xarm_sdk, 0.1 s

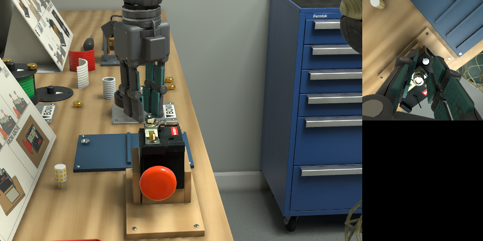R 770 -69 154, 1 1 -100, -100 -10 -1, 25. Camera 1191 810 525, -46 -81 -38, -87 49 0
arm.set_servo_cartesian([769.6, -68.6, 154.2, -179.7, 0.3, -84.5])
arm.set_gripper_position(191)

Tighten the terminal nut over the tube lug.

arm.set_servo_cartesian([774.5, -67.3, 155.0, -179.7, 0.3, -71.5])
arm.set_gripper_position(237)
